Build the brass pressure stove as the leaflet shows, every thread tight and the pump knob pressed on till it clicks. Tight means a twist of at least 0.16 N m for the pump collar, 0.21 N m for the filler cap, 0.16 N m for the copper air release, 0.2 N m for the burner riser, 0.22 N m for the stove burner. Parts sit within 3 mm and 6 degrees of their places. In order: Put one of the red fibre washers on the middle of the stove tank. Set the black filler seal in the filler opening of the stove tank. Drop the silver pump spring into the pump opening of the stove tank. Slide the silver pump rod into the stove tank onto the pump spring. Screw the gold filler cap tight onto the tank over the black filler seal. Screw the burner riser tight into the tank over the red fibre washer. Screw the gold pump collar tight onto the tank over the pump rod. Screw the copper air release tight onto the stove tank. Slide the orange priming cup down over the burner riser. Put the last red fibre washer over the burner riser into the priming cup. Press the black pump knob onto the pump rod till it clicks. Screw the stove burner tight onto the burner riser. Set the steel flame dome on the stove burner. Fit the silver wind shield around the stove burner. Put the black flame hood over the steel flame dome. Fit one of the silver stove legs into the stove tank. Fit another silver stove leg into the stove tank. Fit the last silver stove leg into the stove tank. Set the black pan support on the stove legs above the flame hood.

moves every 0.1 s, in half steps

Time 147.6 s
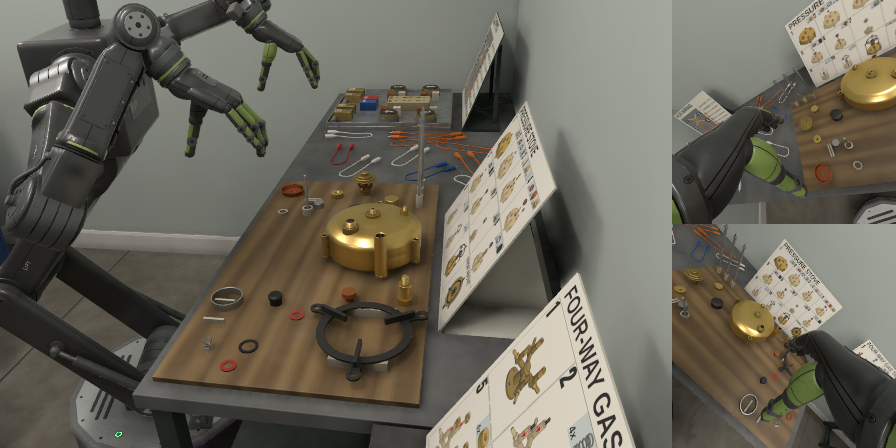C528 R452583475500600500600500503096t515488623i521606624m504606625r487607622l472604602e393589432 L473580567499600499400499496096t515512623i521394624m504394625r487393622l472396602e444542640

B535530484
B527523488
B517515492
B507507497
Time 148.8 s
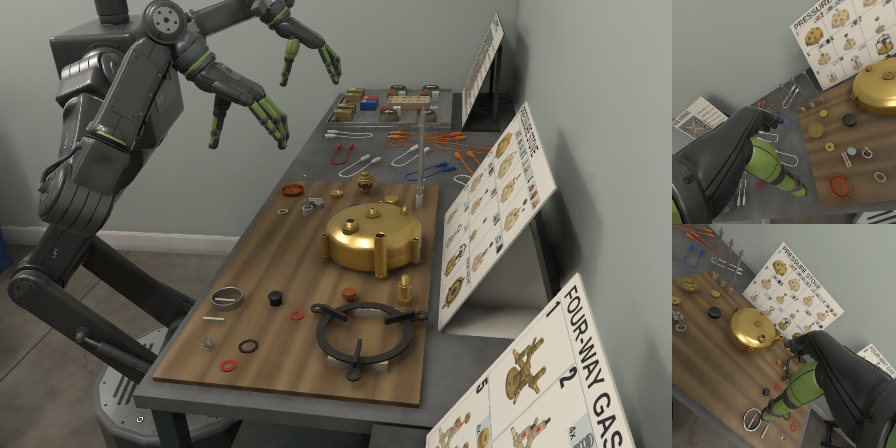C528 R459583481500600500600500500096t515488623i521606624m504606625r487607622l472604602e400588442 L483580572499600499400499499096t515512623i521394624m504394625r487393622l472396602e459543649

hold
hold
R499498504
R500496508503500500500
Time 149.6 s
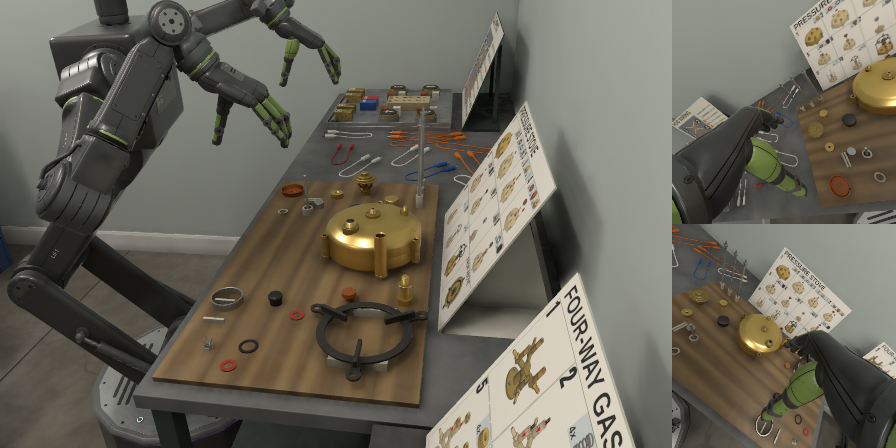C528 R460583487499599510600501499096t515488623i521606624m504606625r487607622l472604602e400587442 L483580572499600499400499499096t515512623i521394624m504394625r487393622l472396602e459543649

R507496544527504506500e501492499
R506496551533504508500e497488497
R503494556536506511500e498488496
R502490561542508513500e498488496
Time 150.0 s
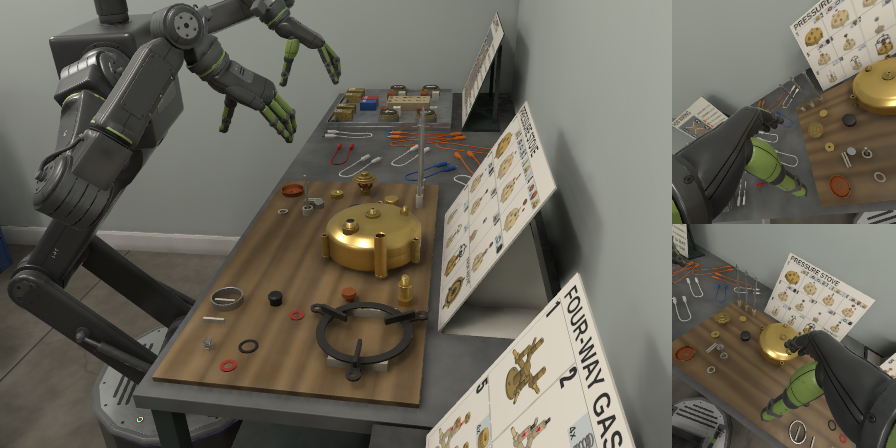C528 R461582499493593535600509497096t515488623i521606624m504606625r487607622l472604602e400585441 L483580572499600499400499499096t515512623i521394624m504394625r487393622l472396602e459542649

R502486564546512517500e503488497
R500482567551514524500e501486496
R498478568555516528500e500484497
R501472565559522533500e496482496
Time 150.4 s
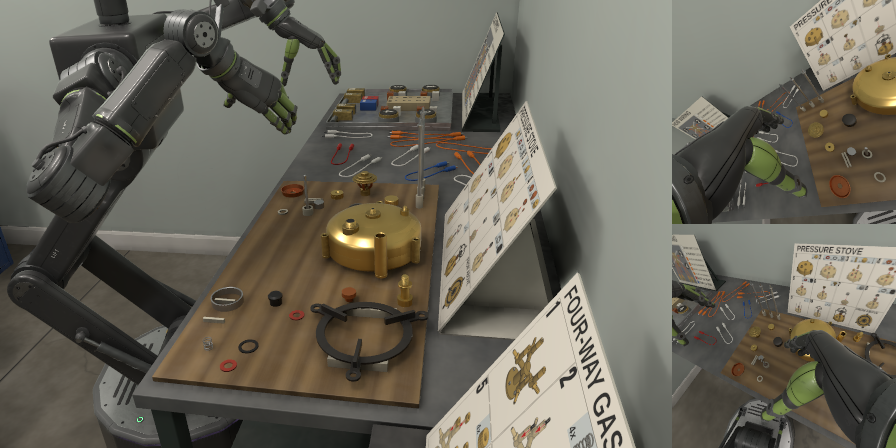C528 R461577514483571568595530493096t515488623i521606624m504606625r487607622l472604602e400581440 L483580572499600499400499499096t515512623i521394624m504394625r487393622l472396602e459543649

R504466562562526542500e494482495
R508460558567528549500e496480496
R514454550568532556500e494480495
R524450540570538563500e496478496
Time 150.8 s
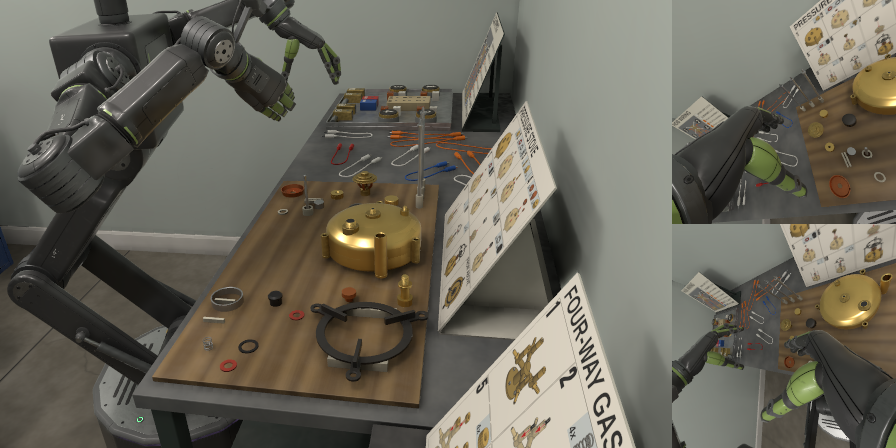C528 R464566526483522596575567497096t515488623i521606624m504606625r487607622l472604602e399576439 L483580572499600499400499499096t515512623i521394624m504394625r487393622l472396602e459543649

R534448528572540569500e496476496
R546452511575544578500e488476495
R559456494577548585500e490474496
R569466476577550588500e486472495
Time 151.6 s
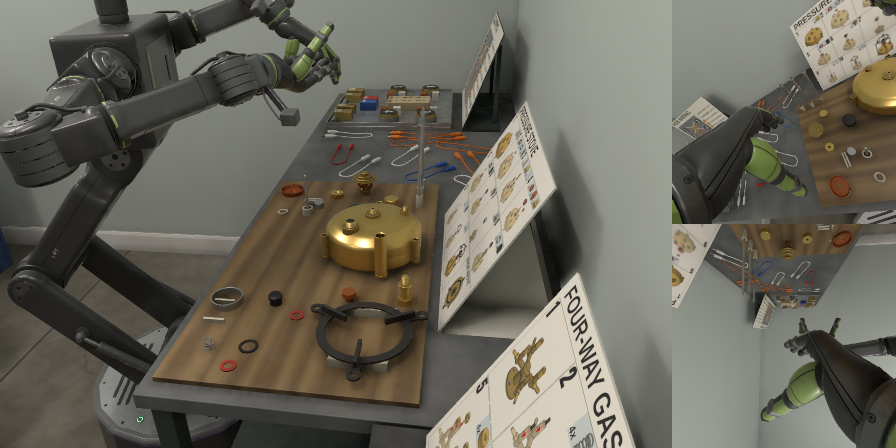C528 R496552512573454551494569572096t515488623i521606624m504606625r487607622l472604602e394566437 L483580572499600499400499499096t515512623i521394624m504394625r487393622l472396602e459542649

R556470443587544553500e500494500 Le500498497
R535456470570532533500e511502499
R523456486555524522500e517502502 Le500500497
R517464496549520523500
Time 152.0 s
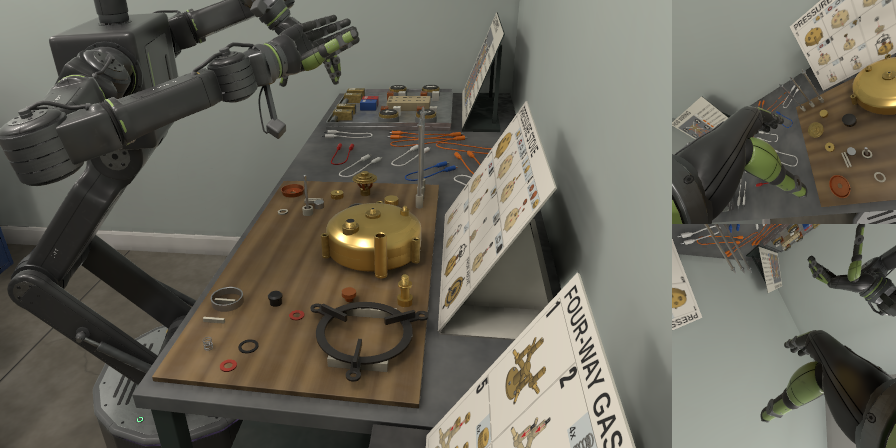C528 R507545500595467502503515599096t515488623i521606624m504606625r487607622l472604602e396565437 L483580572499600499400499499096t515512623i521394624m504394625r487393622l472396602e459542649

R514478499544520526500
R511492502539518532500
R506506505533516535500
R500518506532514539500
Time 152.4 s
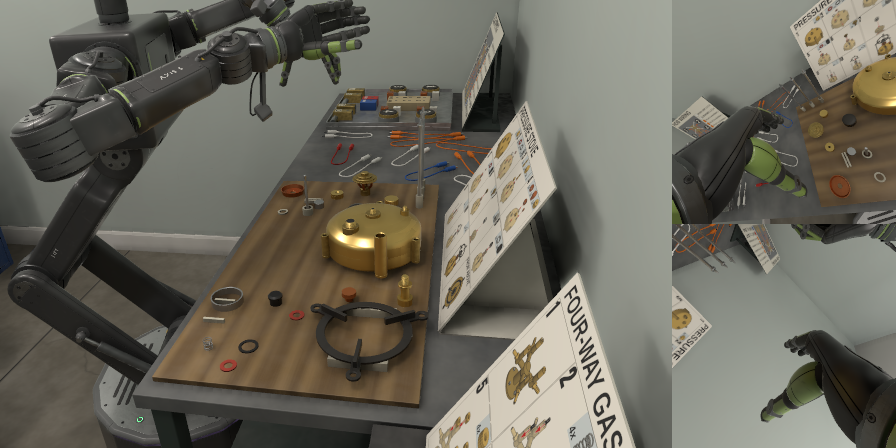C528 R510546500598494483516490598096t515488623i521606624m504606625r487607622l472604602e401564438 L483580572499600499400499499096t515512623i521394624m504394625r487393622l472396602e459542649

R497528500534516543500e514490502 Le500500497
R494534492538518547500e510486501
R490538481544522553500e504484501 Le500498497
R486542474547528555500e500482503
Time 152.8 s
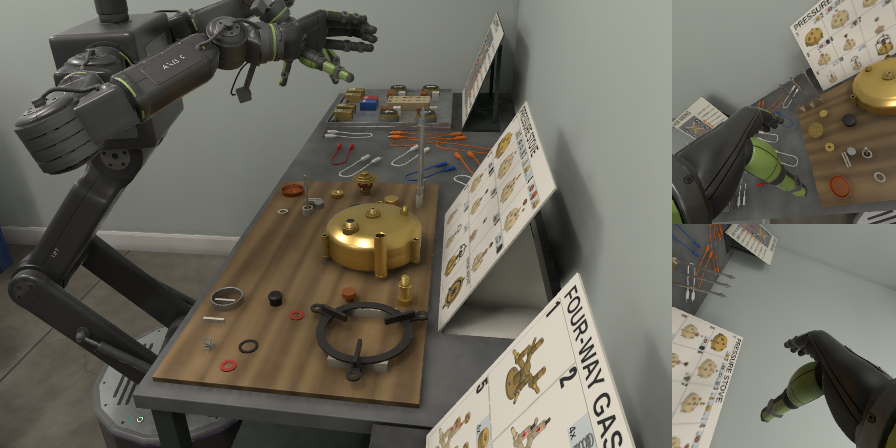C528 R508557496589537473538471588096t515488623i521606624m504606625r487607622l472604602e403562439 L483580572499600499400499499096t515512623i521394624m504394625r487393622l472396602e459542649

R479542473548530554500e497484500 Le500502500
R470540479547530550500e494488500
R465536482542530549500e494488500
R461532487539530546500e494486500
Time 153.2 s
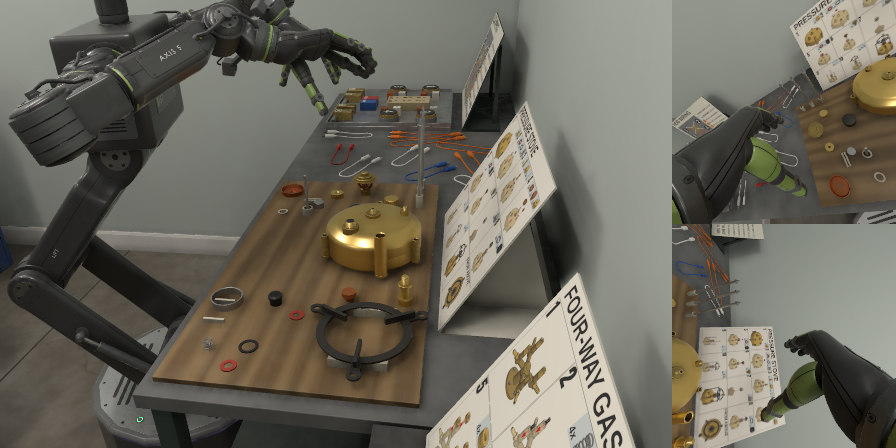C528 R500568492562575475568465565096t515488623i521606624m504606625r487607622l472604602e402559439 L483580572499600499400499499096t515512623i521394624m504394625r487393622l472396602e459542649

R458528490534530543500e497488500
R457526494531528541500e497490500
R457522497528524538500e497492500
R457516497523522534500e496490502
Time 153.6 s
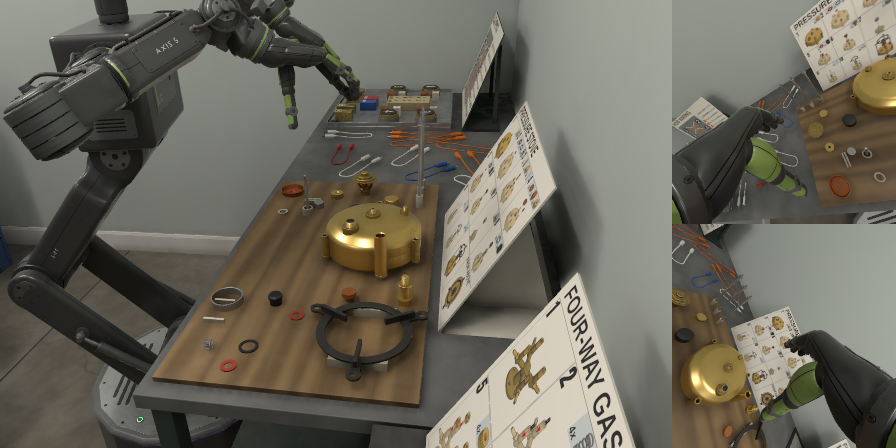C528 R491574490536592484586475545096t515488623i521606624m504606625r487607622l472604602e401556438 L483580572499600499400499499096t515512623i521394624m504394625r487393622l472396602e459542649

R457512500520522531500e493490499
R460508502519520527500
R466508502516518525500
R469506502513514522500
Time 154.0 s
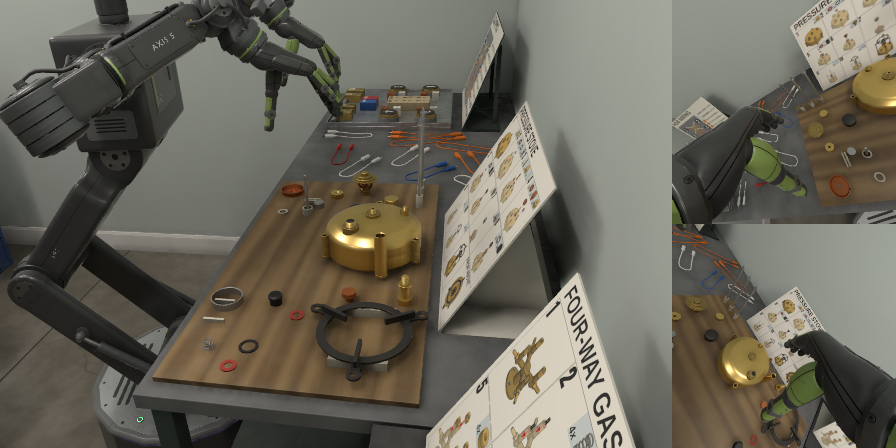C528 R481577491511599495596490527096t515488623i521606624m504606625r487607622l472604602e400555438 L483580572499600499400499499096t515512623i521394624m504394625r487393622l472396602e459542649

R473502503511512518500
R477500501506510514500
R482500502503506511500
R489500503502504507500
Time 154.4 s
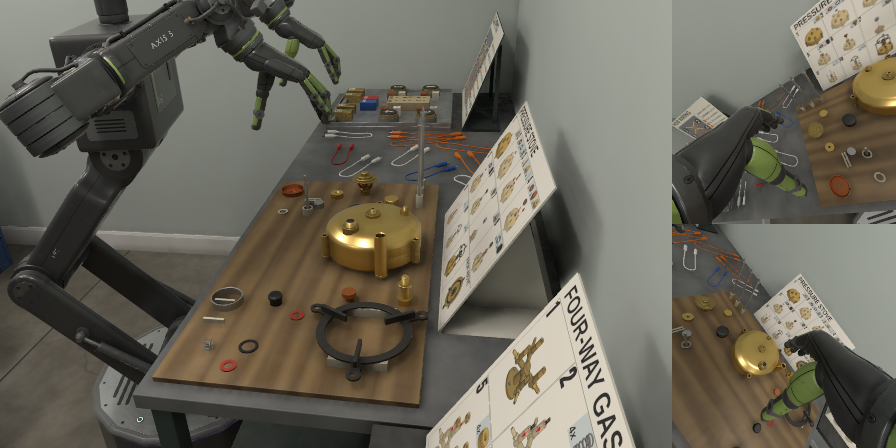C528 R477578491502600499598498521096t515488623i521606624m504606625r487607622l472604602e400555438 L483580572499600499400499499096t515512623i521394624m504394625r487393622l472396602e459542649

R495498503
R496498502501500501500
hold
hold
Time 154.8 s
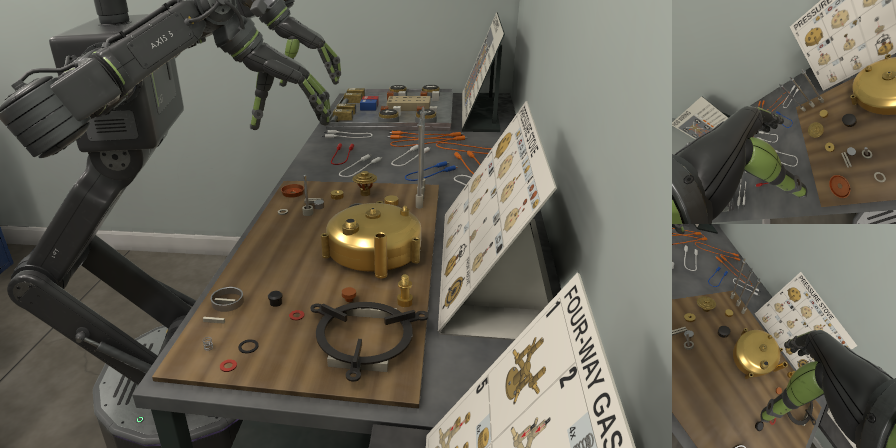C528 R476578491500600500598500520096t515488623i521606624m504606625r487607622l472604602e400555438 L483580572499600499400499499096t515512623i521394624m504394625r487393622l472396602e459542649

hold
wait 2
R496496504e496490502
R496494504e497492500
hold
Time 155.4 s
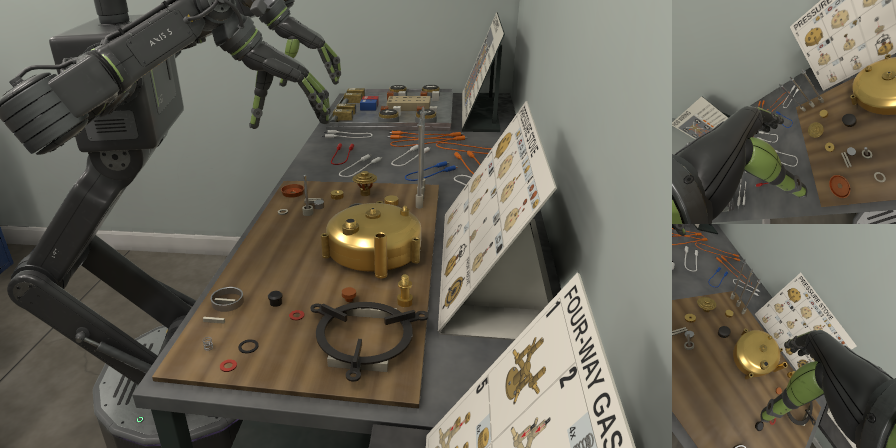C528 R476577491500600500598499520096t515488623i521606624m504606625r487607622l472604602e399554438 L483580572499600499400499499096t515512623i521394624m504394625r487393622l472396602e459542649

hold
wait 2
R497498503i499500500m500495500r500499500
Ri497500500m500471496r500482501l500494503
Ri496500500m501447477r501452490l503467506
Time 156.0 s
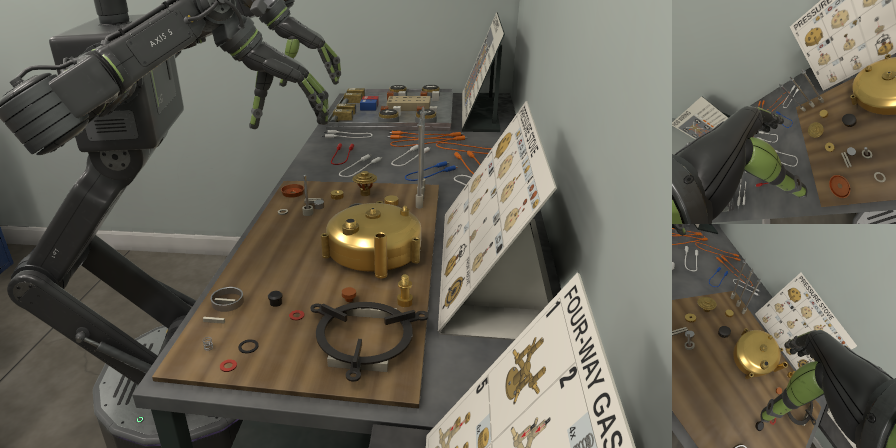C528 R476577491500600500598500520096t515488623i520606624m504595625r487601622l472603603e399554438 L483580572499600499400499499096t515512623i521394624m504394625r487393622l472396602e459542649

Ri495500500m502449460r502438461l507441489
Rm502471456r502458450l507445460
Rm501490473r501484463l502472456
Rr501498482l501496471
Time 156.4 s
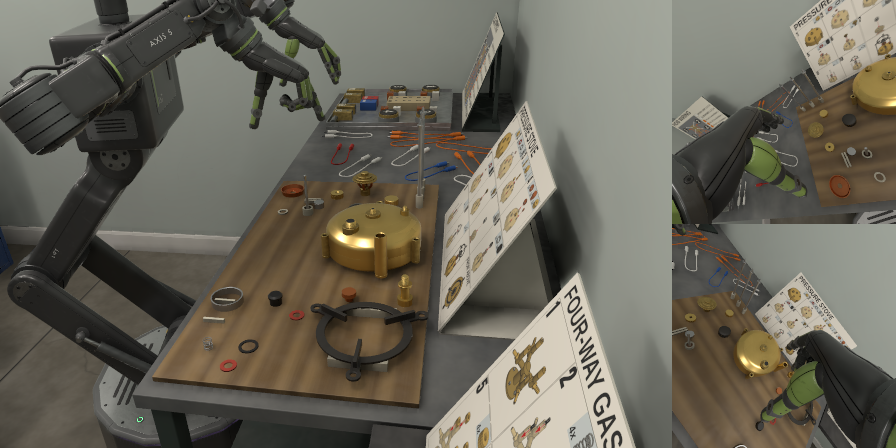C528 R476577491500600500598500520072t515488623i515605624m506544577r490540574l478538571e399554438 L483580572499600499400499499096t515512623i521394624m504394625r487393622l472396602e459542649

Rm500499497l501501490
Rr500501496l501500496
R499498501500502500500t500504502i500492502r500501498
R498508493500512500500t500512501i500482498l500500499
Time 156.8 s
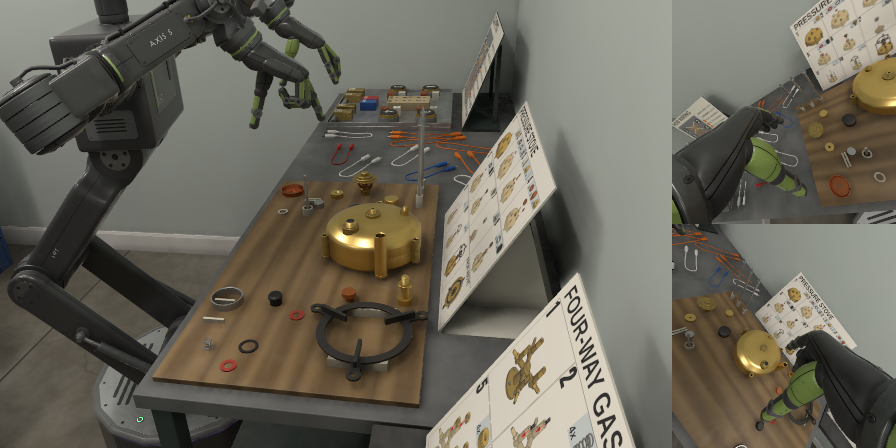C528 R476577491500600500598500520070t515488623i515603624m506543574r490540567l479539560e399554438 L483580572499600499400499499096t515512623i521394624m504394625r487393622l472396602e459542649

R496520480499526499500t500511501i500484497r500500499
R495526463499542499500t500511499i500488489
R494526452500558500500t500509495i501488485
R494526444500568500500t500513487i501489488
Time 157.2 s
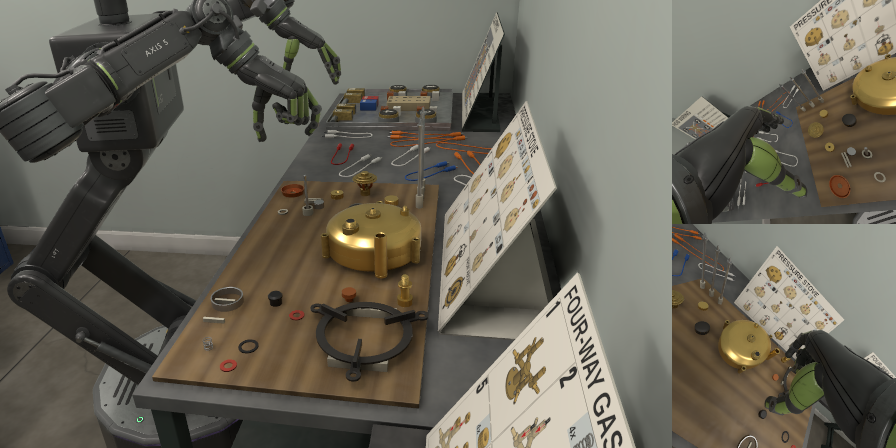C528 R476583484501600500600499490043t515504623i515581614m506543574r490540566l479539560e397557438 L483580572499600499400499499096t515512623i521394624m504394625r487393622l472396602e459542649

R495530439499574501500t500512484i501492494
R496534438499574501500t501511487i501498498
R495538439497576500500t500500499i501497499
R494544438499576499500t500503502i501493498m500500498r500500498l500500498
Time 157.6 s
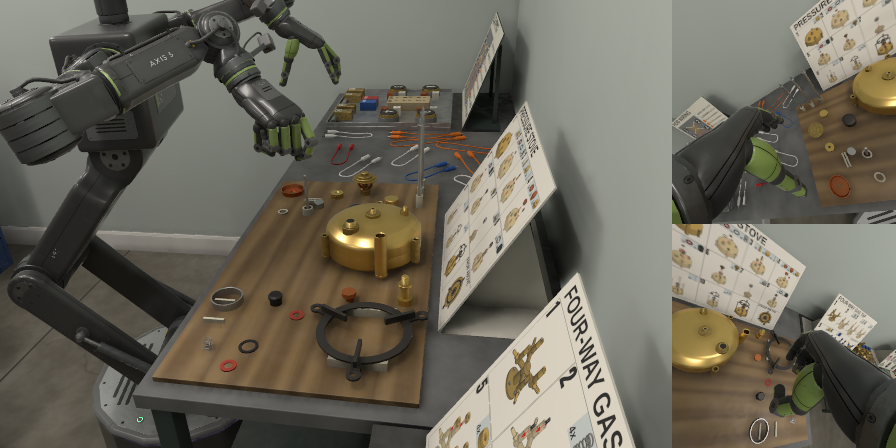C528 R475590471500600500579500439026t516517608i517573607m506543574r490540566l479539560e397558438 L483580572499600499400499500096t515512623i521394624m504394625r487393622l472396602e459542649

R495552437499574499500t500503498i500499500m500501500r500500499l500500499
R495564437499574501500t501509495i500496499m500500499r500500499l500500499
R495574439499572501500t501513494i501492497m500500497r500500497l501501498e524496506
R497586446497566500500t500500499i499502501m500500501r500500501l500500501e526494504
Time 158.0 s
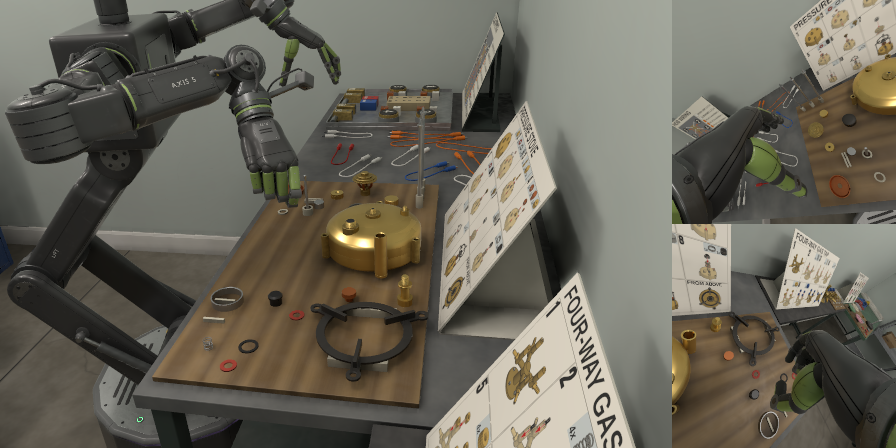C528 R475605457499600500536500407015t516525605i518567606m506544572r490540564l479539558e401558438 L483580572499600499400499499096t515512623i521394624m504394625r487393622l472396602e459542649

R497592455499556499500t500496501i499506502m500500502
R497600465500544500500
R496602475500532500500
R498594485499520499500
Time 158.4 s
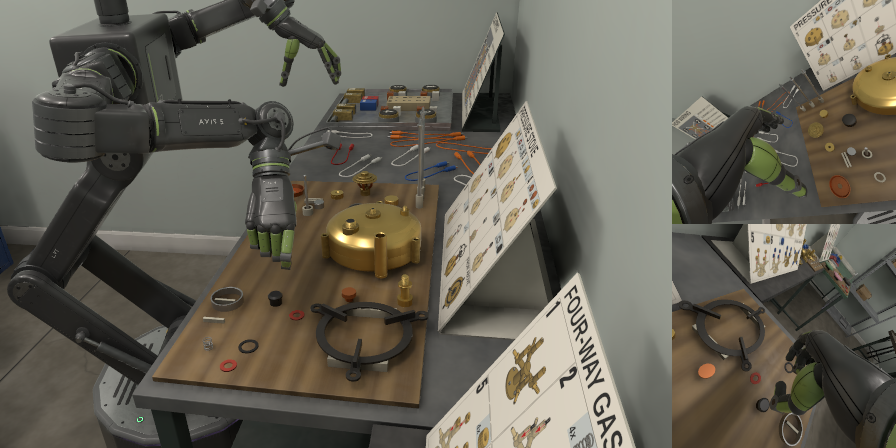C528 R476626448499600500503500400021t516522606i517572608m506544574r490540566l478539559e408559440 L483580572499600499400499499096t515512623i521394624m504394625r487393622l472396602e459542649

R498584490499512499500
R498564496500506500500
R497546500500502500500
R497528503
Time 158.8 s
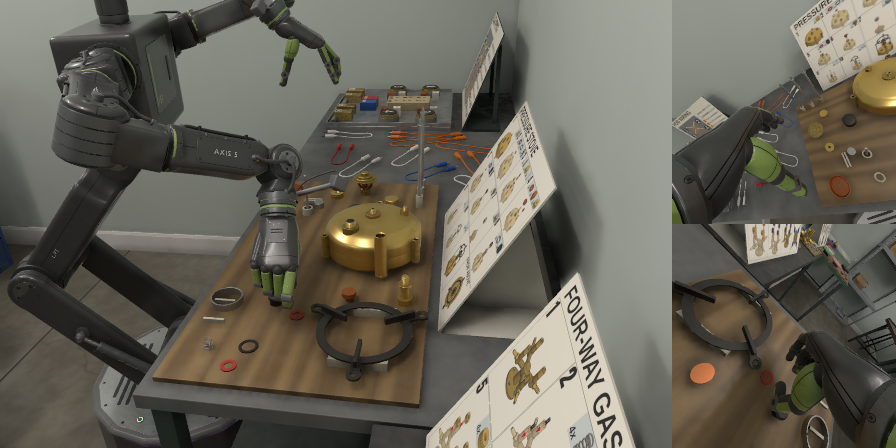C528 R475642447499600499497499400022t517521606i517573608m506544574r490540566l478539559e413562441 L483580572499600499400499499096t515512623i521394624m504394625r487393622l472396602e459542649

R499518504e510498506
R500508503
hold
hold
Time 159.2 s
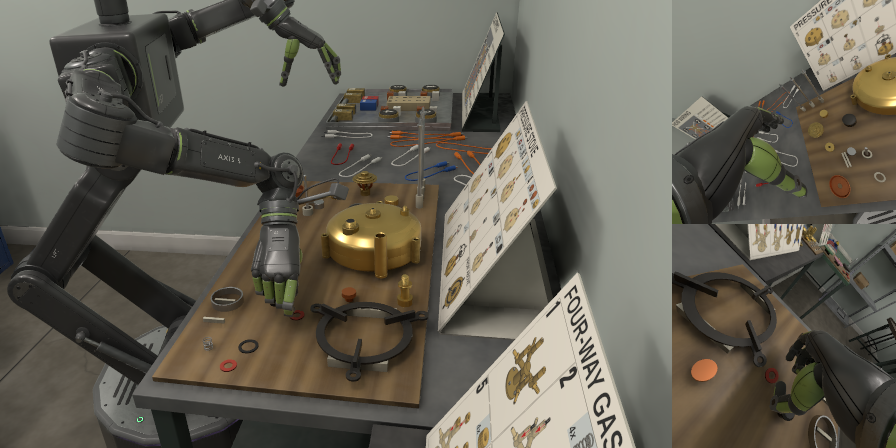C528 R476644447499600499497499400022t517521606i517573608m506544574r490540566l478539559e414562442 L483580572499600499400499499096t515512623i521394624m504394625r487393622l472396602e459542649

hold
R499502501
R500506503
R502508504e504510501 Le501502499
R502508504e504510501
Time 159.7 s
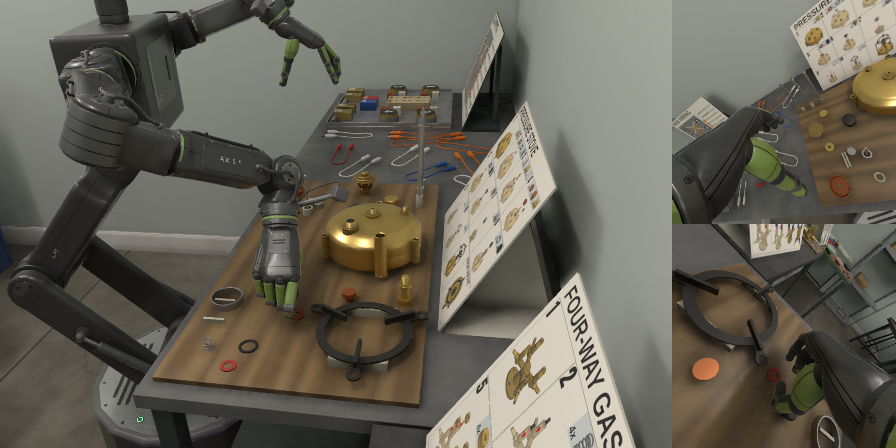C528 R476646447499600499497499400022t517521606i517573608m506544574r490540566l478539559e415563442 L483580572499600499400499499096t515512623i521394624m504394625r487393622l472396602e459542649

R502508504e507506504
R502506504e507506504
R500506503
R499508501
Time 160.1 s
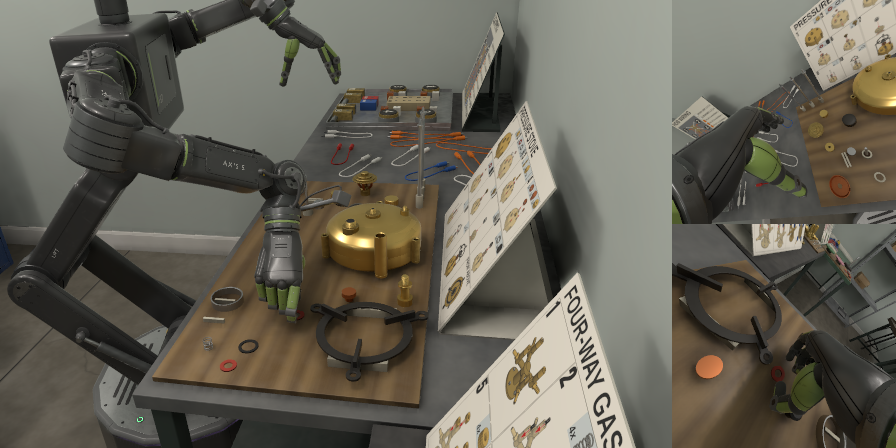C528 R477648447499600499497499400022t517521606i517573608m506544574r490540566l478539559e416564443 L483580572499600499400499499096t515512623i521394624m504394625r487393622l472396602e459542649

R499508501
R497508503
R497508503
R499508501
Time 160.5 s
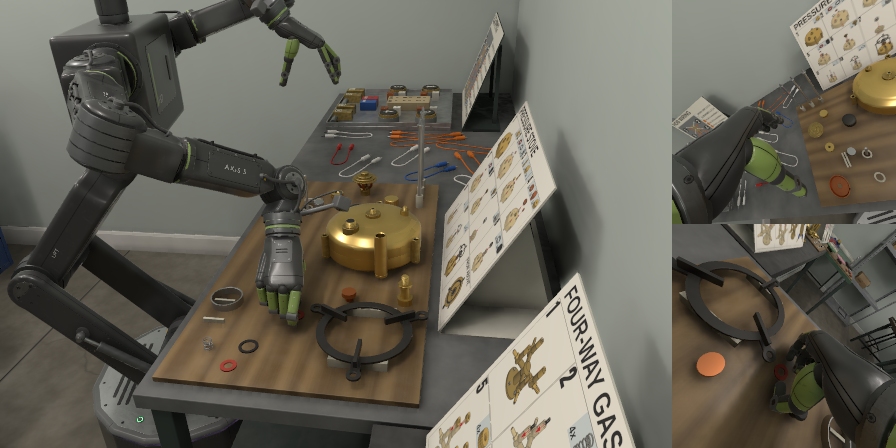C528 R477651448499600499497499400022t517521606i517573608m506544574r490540566l478539559e417565443 L483580572499600499400499499096t515512623i521394624m504394625r487393622l472396602e459542649

R499508501
R499508501
R499496501
hold
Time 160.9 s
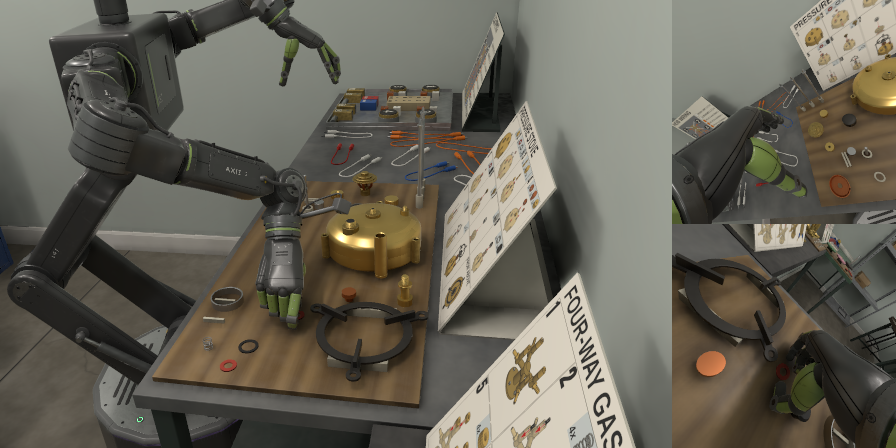C528 R477651448499600499497499400022t517521606i517573607m506544574r490540566l478539559e417565443 L483580572499600499400499499096t515512623i521394624m504394625r487393622l472396602e459542649

hold
hold
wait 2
Rt501505500i501495500
hold
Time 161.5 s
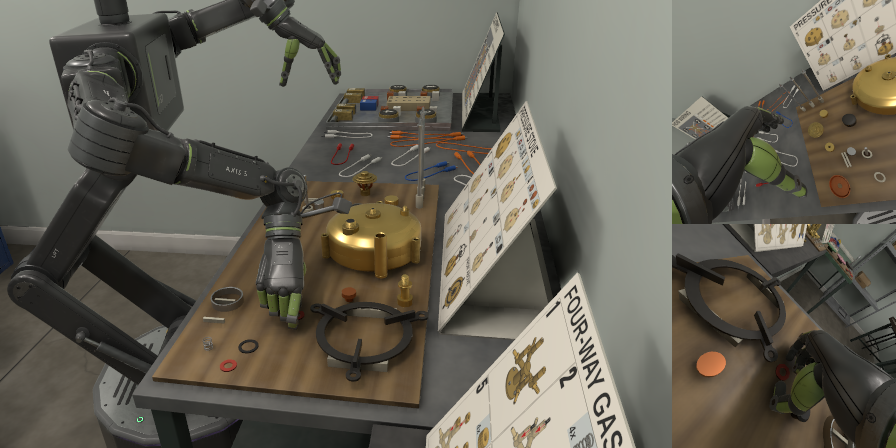C528 R477651448499600499497499400022t517521606i517573608m506544574r490540566l478539559e417565443 L483580572499600499400499499096t515512623i521394624m504394625r487393622l472396602e459542649

R497500503i500495500
Rt500502500i500495500
hold
Rt500502500i501495500
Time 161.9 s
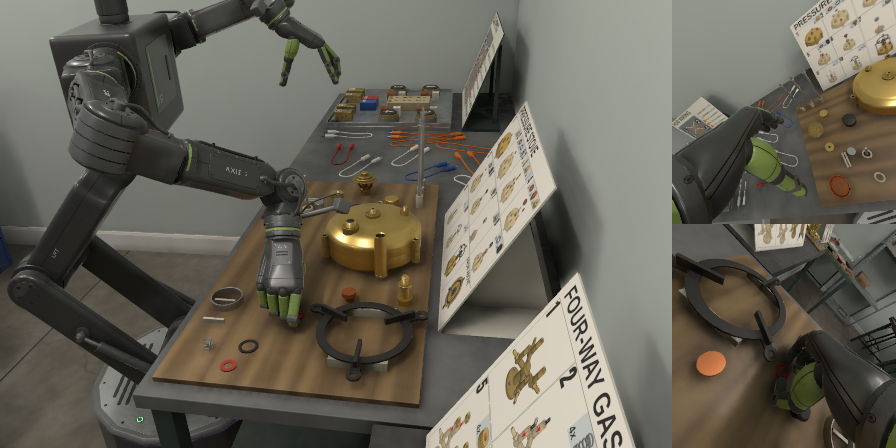C528 R477652448499600499497499400013t517527606i517566607m506543574r490540566l478539559e417565443 L483580572499600499400499499096t515512623i521394624m504394625r487393622l472396602e459542649

Rt500503500i500495500
Rt500503500
Rt500500499i500499500
R499500501t500502498i500497498m500500498r500500498l501500498
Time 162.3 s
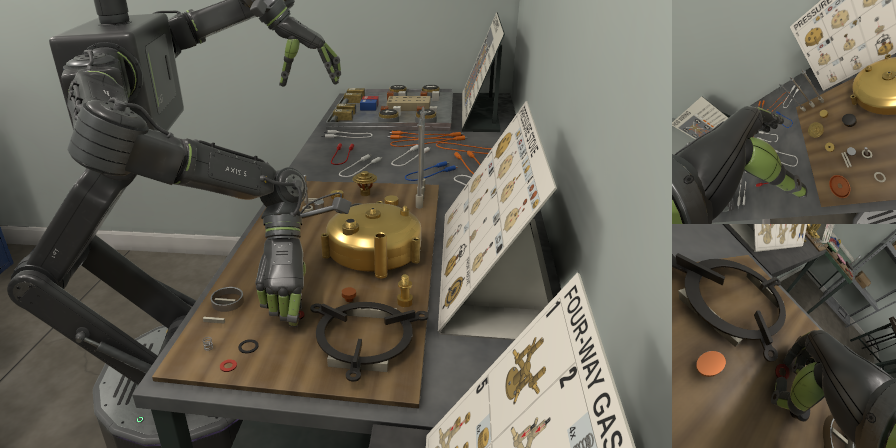C528 R477651448499600499497499400011t517527606i518564608m506543574r490540566l478539559e417565443 L483580572499600499400499499096t515512623i521394624m504394625r487393622l472396602e459542649

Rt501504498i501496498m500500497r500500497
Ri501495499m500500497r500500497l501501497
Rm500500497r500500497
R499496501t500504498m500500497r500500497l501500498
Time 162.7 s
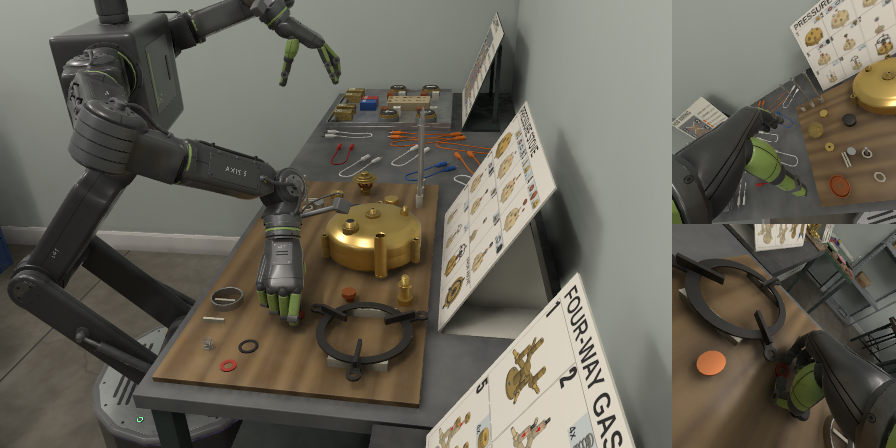C528 R477651448499600499497499400011t518528607i518564608m506544570r490540562l479540556e417565443 L483580572499600499400499499096t515512623i521394624m504394625r487393622l472396602e459542649

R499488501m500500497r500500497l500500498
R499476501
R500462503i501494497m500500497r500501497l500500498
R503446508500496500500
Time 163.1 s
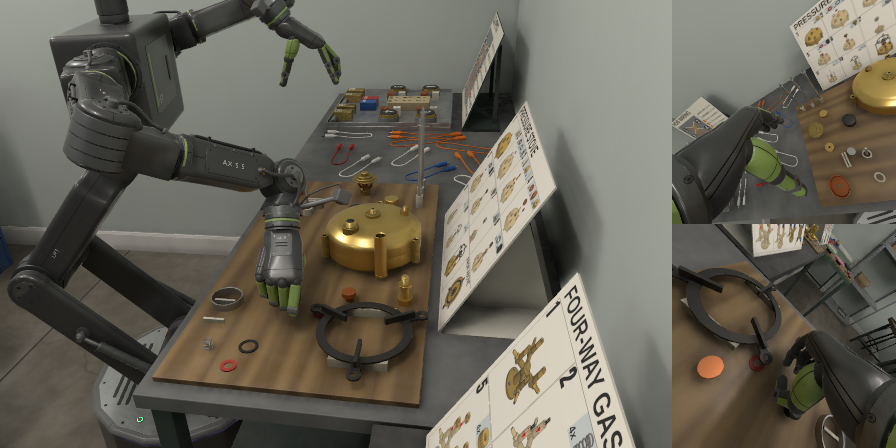C528 R477646448499600499497499400006t518531605i519560606m506544567r490540559l479540554e416564442 L483580572499600499400499499096t515512623i521394624m504394625r487393622l472396602e459542649

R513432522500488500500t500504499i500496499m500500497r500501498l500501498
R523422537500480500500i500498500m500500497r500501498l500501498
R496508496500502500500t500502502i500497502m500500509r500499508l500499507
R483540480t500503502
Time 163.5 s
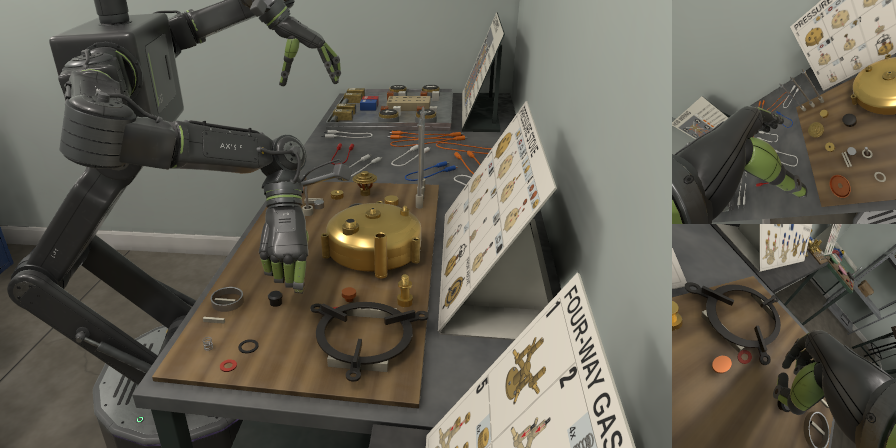C528 R477641449499600499500499400000t518534606i519557607m506543570r491540562l479539556e414563442 L483580572499600499400499499096t515512623i521394624m504394625r487393622l472396602e459542649

Rt500503501i500497501
Rt500504500i501495500
Rt500503500
Rt500495500i499506500
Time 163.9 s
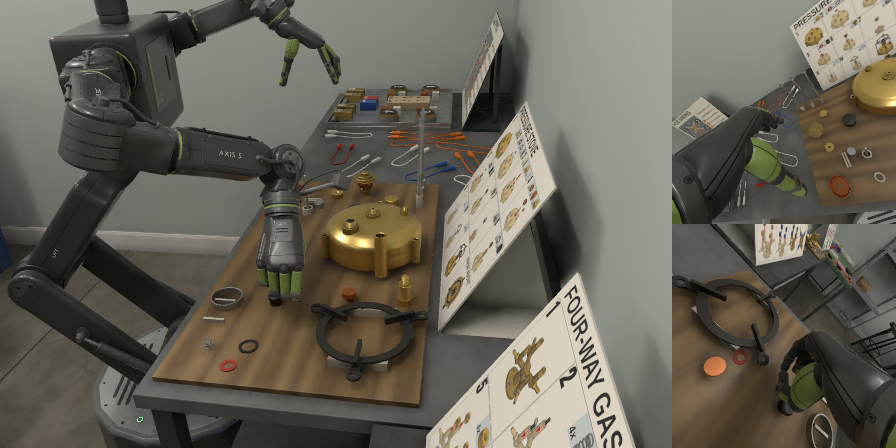C528 R478642449499600499500499400000t518538606i519552608m506543574r490540566l479539560e414563442 L483580572499600499400499499096t515512623i521394624m504394625r487393622l472396602e459542649

R491490495500490500500t499484501i497519500
R483482483500476500500t499484500i497519500
R471480469500460500500
R464482460500448500500
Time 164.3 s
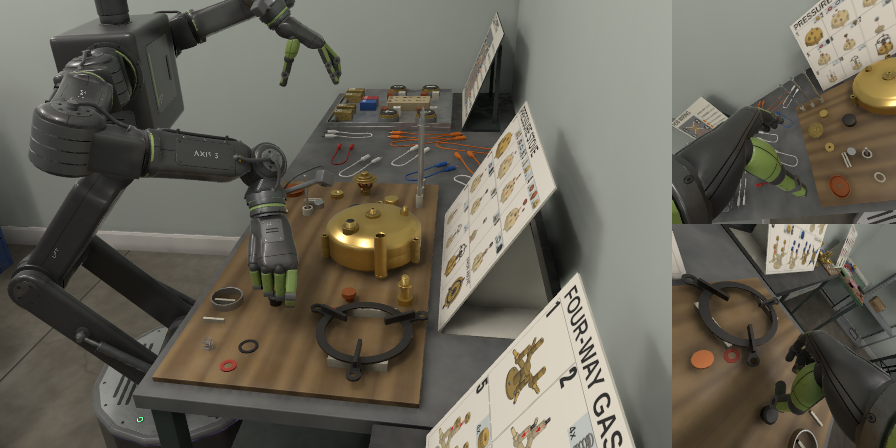C528 R473639444499600499522500402021t517522607i517572608m506544574r490540566l479539560e404563439 L483580572499600499400499499096t515512623i521394624m504394625r487393622l472396602e459542649

R458486451499438499500
R456492447500432497500
R454496446500430500500e370520508
R454498446500428500500e385518515
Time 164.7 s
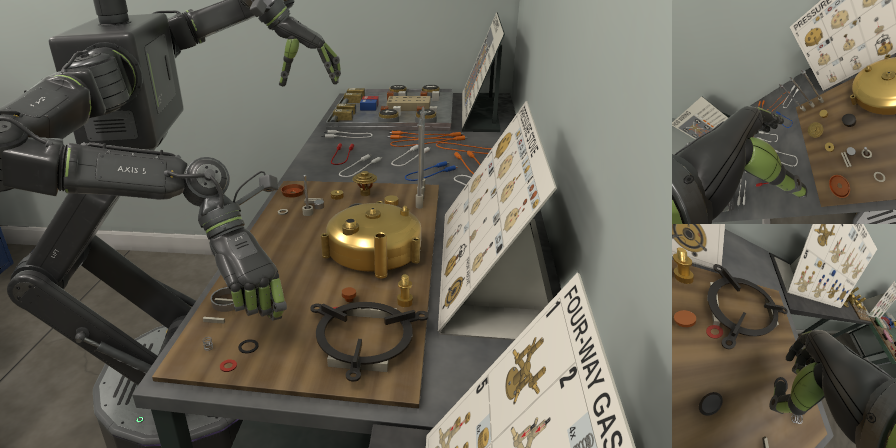C528 R464637433499600499566500425022t517521606i517573608m506544574r490540566l479539560e378566437 L483580572499600499400499500096t515512623i521394624m504394625r487393622l472396602e459542649

R456500447501430499500
R455502449500434500500e433482515
R461504454500442500500e464470508
R465506461499450499500e483468504 Le500498497
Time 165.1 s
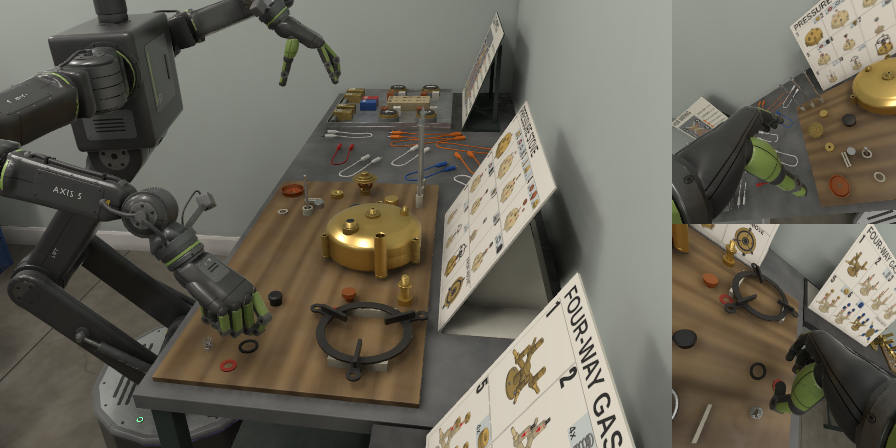C528 R455639422500600500593500462022t517521606i517573608m506544574r490540566l479539560e363564440 L483580572499600499400499499096t515512623i521394624m504394625r487393622l472396602e459542649

R474508469500460497500e495478503
R483514480499472499500e503492500
R491518489499484499500e511502497
R496518499
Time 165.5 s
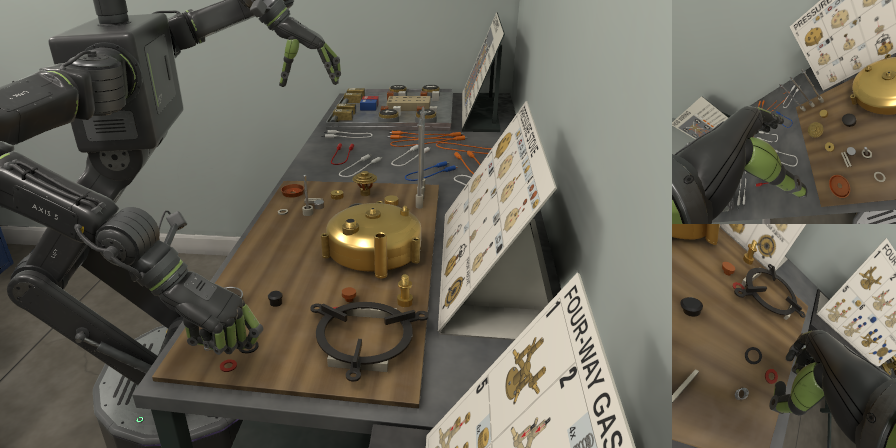C528 R452642417501600499598499480022t517521606i517573608m506544574r490540566l479539560e363561441 L483580572499600499400499499096t515512623i521394624m504394625r487393622l472396602e459542649

R497512503
R499506504
hold
R499498501
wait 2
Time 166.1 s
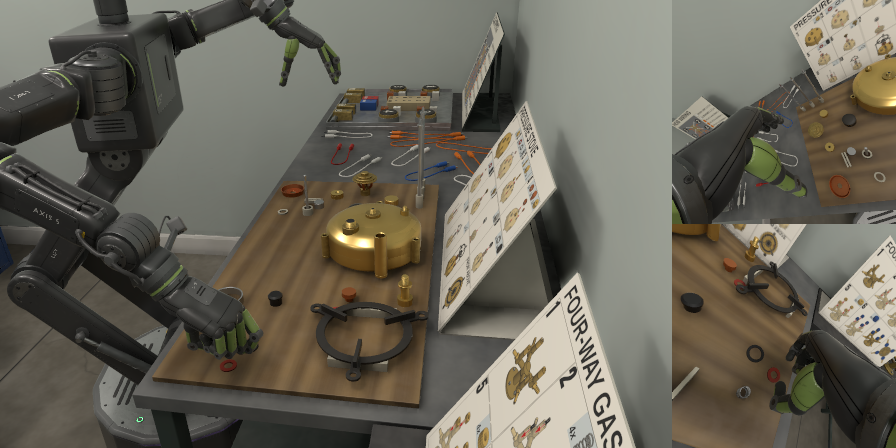C528 R452644417501600499598499480022t517521606i517573608m506544574r490540566l479539560e364562440 L483580572499600499400499499096t515512623i521394624m504394625r487393622l472396602e459542649

hold
R500500503
R500506503
R499508501
R499508501
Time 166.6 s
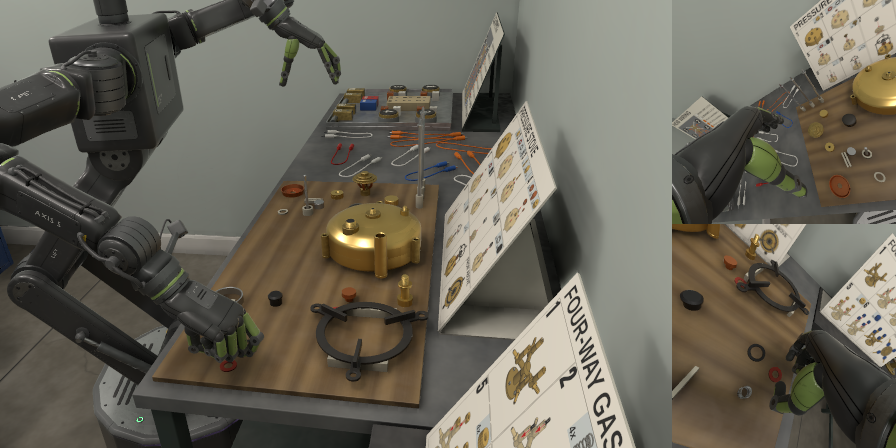C528 R452645417501600499598499480022t517521606i517573608m506544574r490540566l479539560e364562440 L483580572499600499400499499096t515512623i521394624m504394625r487393622l472396602e459542649

R500508503
R500508503
R499508501
R499508501
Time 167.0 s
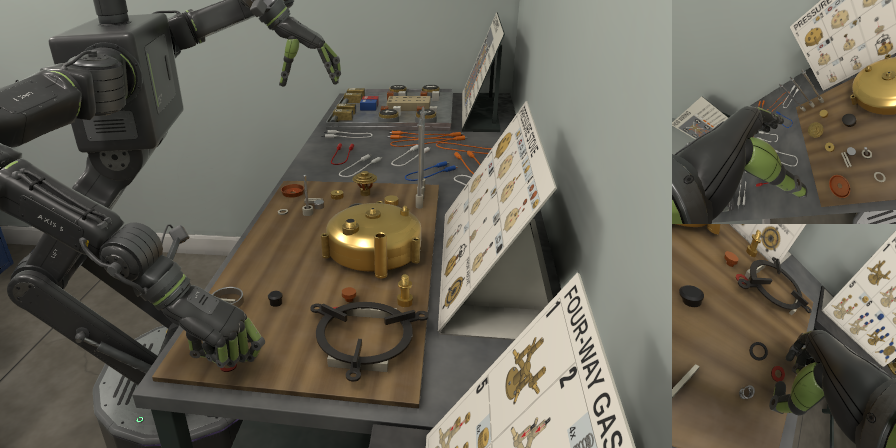C528 R452648417501600499598499480022t517521606i517573608m506544574r490540566l479539560e365562440 L483580572499600499400499499096t515512623i521394624m504394625r487393622l472396602e459542649

R499508501
R500508503
R500508503
R500510503
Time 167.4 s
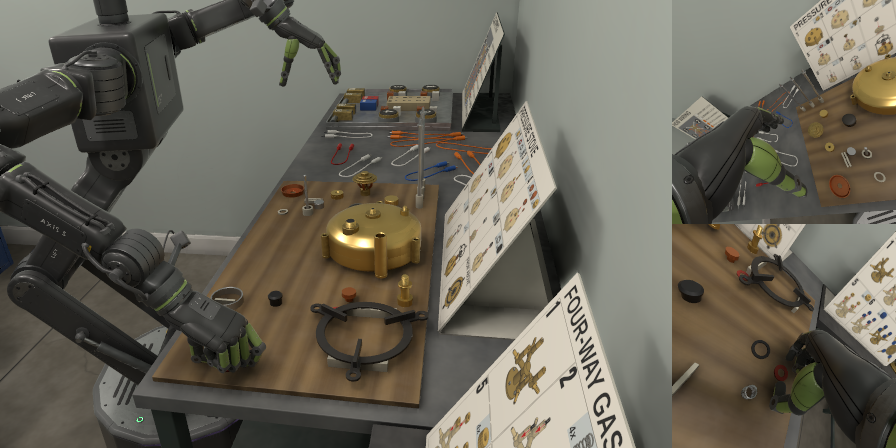C528 R452650417501600499598499479022t517521606i517573608m506544574r490540566l479539560e367562439 L483580572499600499400499499096t515512623i521394624m504394625r487393622l472396602e459542649

R497510503
R497508503
R499496501
R497496503
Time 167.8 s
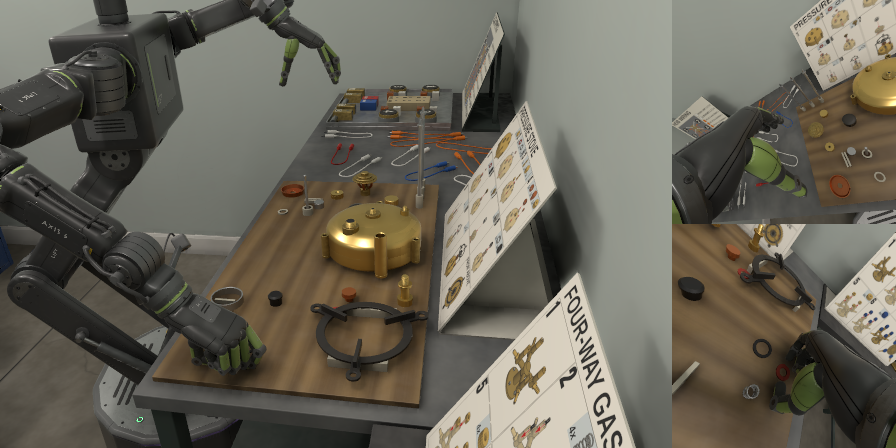C528 R452651417501600499598499480022t517521606i517573608m506544574r490540566l479539560e368562439 L483580572499600499400499499096t515512623i521394624m504394625r487393622l472396602e459542649

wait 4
Rt500501500i500499500
Rt501505500i501495500
R500500503
Rt500504500i500495500
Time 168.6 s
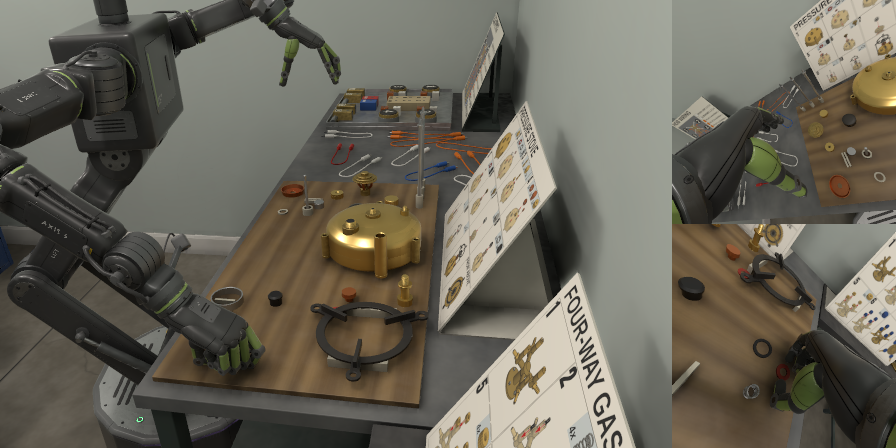C528 R452651417501600499598499479017t517525606i517569607m506544574r490540566l479539560e368562439 L483580572499600499400499499096t515512623i521394624m504394625r487393622l472396602e459542649

Ri500495500
hold
Rt500502500i500495500
Rt500503500i500495500
